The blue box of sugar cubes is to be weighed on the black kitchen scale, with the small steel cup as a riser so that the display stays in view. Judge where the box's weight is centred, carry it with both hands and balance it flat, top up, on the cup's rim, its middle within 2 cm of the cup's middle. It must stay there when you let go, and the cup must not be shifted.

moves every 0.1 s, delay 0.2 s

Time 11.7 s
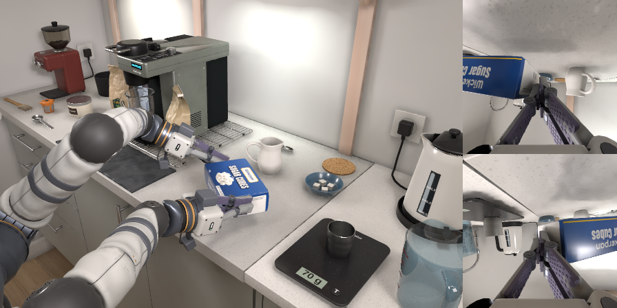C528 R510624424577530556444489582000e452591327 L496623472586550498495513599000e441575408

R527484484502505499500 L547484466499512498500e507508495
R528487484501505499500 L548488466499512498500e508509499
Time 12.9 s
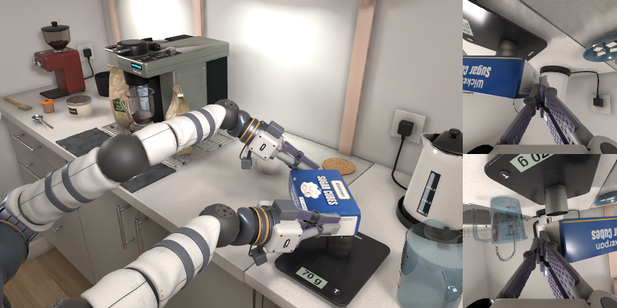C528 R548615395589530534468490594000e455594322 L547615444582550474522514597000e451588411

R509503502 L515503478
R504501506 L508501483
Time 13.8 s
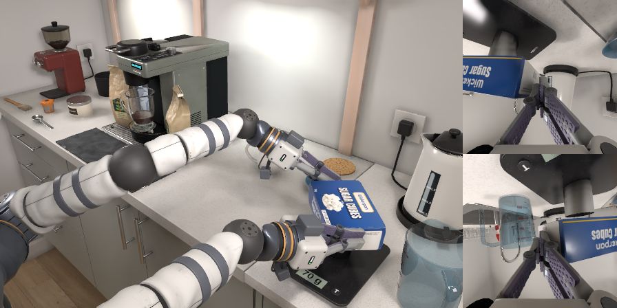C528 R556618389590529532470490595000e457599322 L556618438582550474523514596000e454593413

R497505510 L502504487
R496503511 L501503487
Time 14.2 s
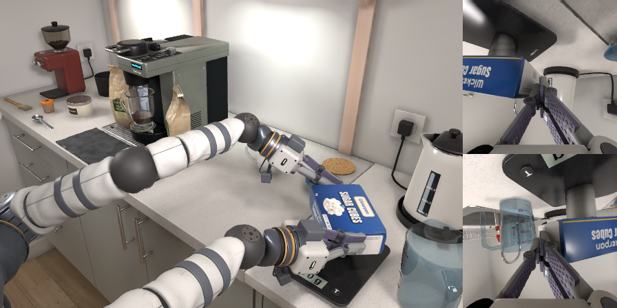C528 R557621388590529532470490595000e458600322 L557620438582550474523514596000e454594413

hold
R497499508 L500499491
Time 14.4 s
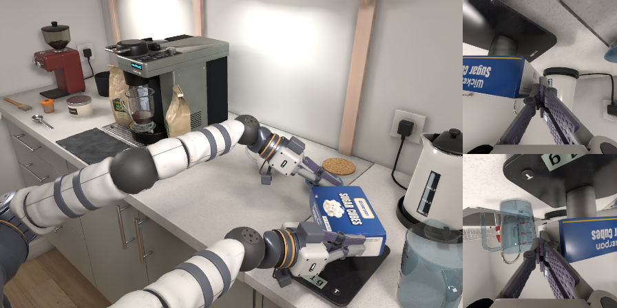C528 R557622388590529532470490595000e458600322 L557621438582550473523514596000e455594413

R498500505 L500500494
R499500502 L500500497
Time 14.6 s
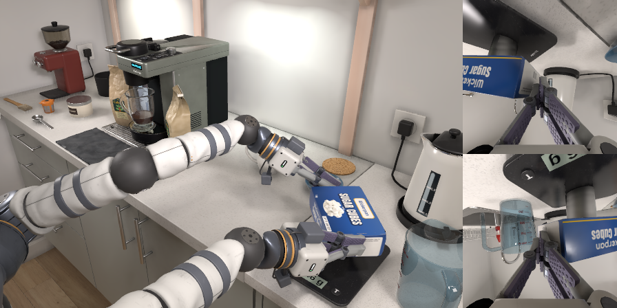C528 R557622388590529532470490595000e458600322 L557621438582550473523514596000e455594413

R499499500 L500500500500503500500
R498499497 L499499502
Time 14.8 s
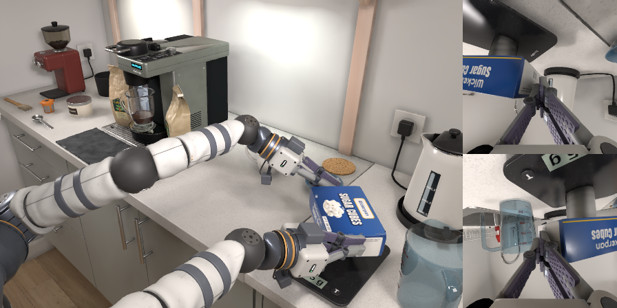C528 R557622388590529533469490594000e458600321 L557621438582549472524514596000e455594414

R496497495 L496497505
R490494491 L490491507
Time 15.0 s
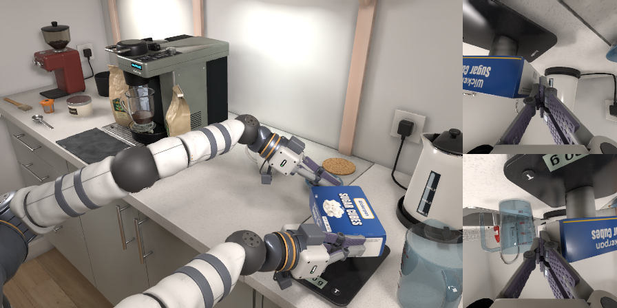C528 R557622388590528534467489594000e458600320 L557621438582549471525514596000e455595415

R481490490 L482485509
R471485488 L473478510e491482491
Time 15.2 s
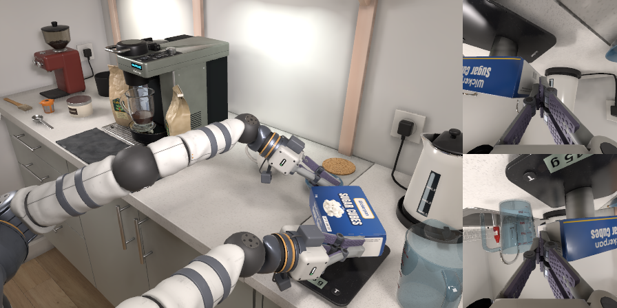C528 R556621387589528535467489594000e458599318 L556621439582550470526514595000e455594416

R464482485500500501540e491476467 L467473512500500500540
R460480483500500501540 L463469513500500500540
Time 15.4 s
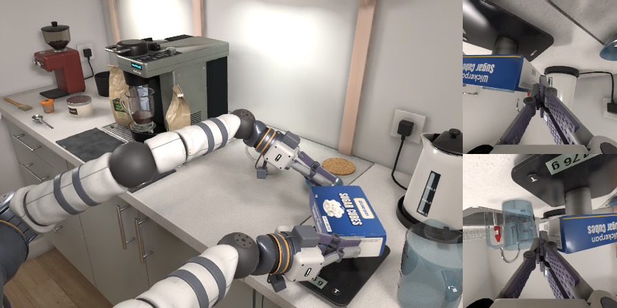C528 R552620385589528535467489594000e457596314 L553618441582549470526514595000e453591415

R457478482500500500540 L460468514500500501540
R456477482500500500540 L459468514500500501540
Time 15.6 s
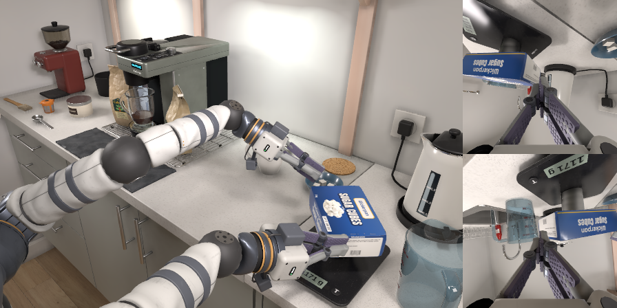C528 R545616382589528535467488594000e456591307 L546613443582549470526514595000e451587413

R458479483499500501540 L461469514500501501540
R464483485499500501540 L466473513500501500540e486483502
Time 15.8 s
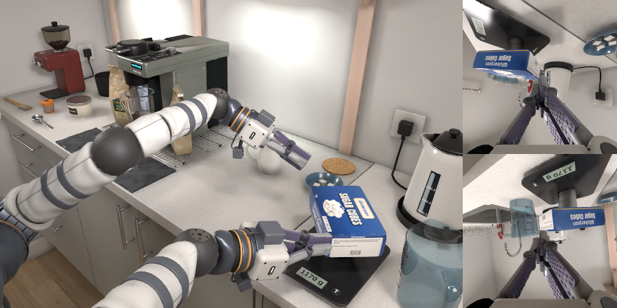C528 R536611379589528535467488594000e452586300 L538606446582549470526514595004e447582411

R471486488499500501540 L472478511500500500540
R483491493500500501540 L484487506501500501540
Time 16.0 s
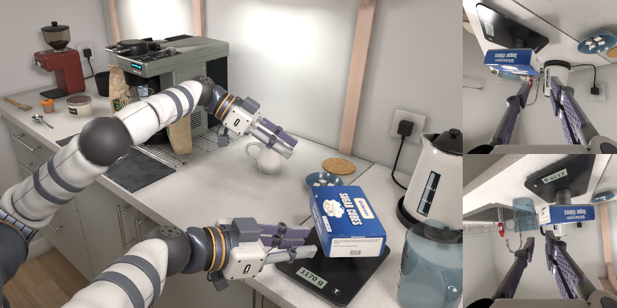C528 R527607375589528535467488594032e448581294 L530600449582549470526514595044e443577411

R494497497500501501540 L494495502501500501540
R500500500500501500537 L500500501500500501524
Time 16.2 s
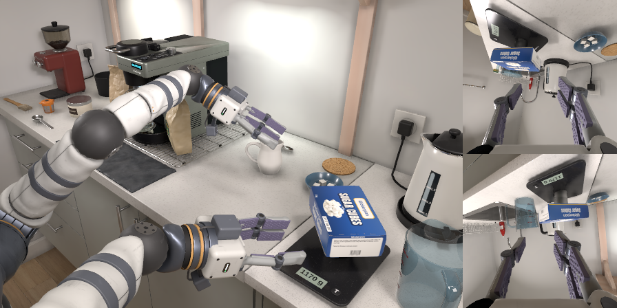C528 R520604373589528535466489593060e445577290 L523595451582549470526514595079e441574411

hold
L500500500
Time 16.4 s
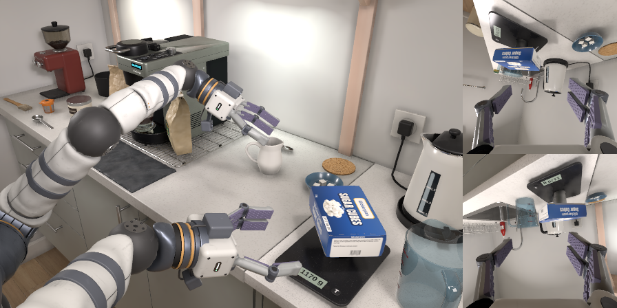C528 R519603372589529535467488594100e444576289 L522594452582549470526514596106e440573412

hold
hold
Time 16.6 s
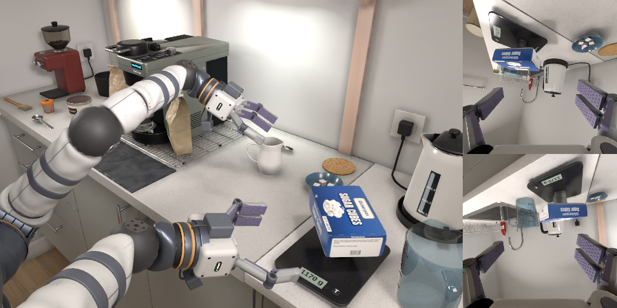C528 R519603372589528535467488594120e444576290 L522594452582550470526514595120e440573412

hold
hold
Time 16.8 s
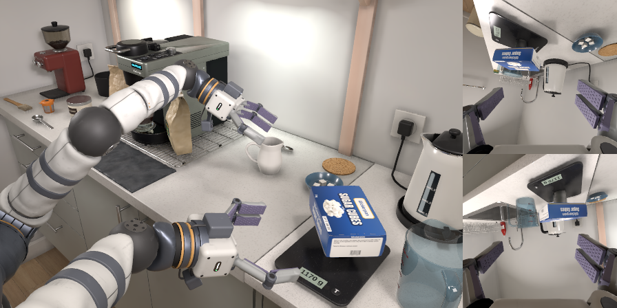C528 R519603372589528535467488594120e444576290 L522594452581550470526514595120e440573412

hold
hold
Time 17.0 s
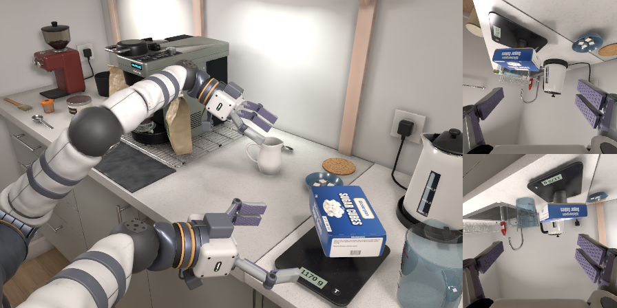C528 R519603372589528535467488594120e444576290 L522594452581550470526514595120e440573412

hold
hold
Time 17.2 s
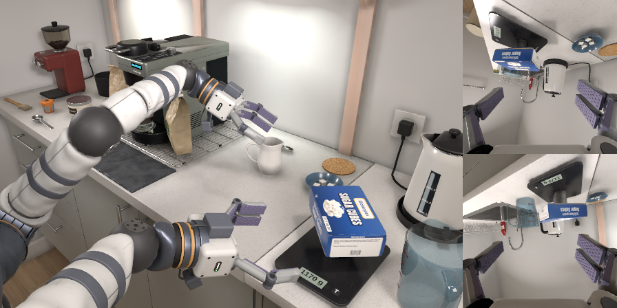C528 R519603372589528535467488594120e444576290 L522594452581550470526514595120e440573412

hold
hold
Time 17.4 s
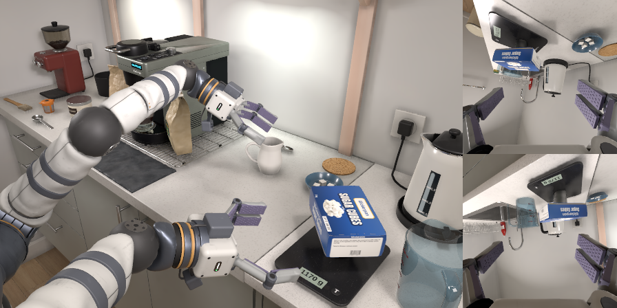C528 R519603372589528535467488594120e444576290 L522594452581550470526514595120e440573412

done
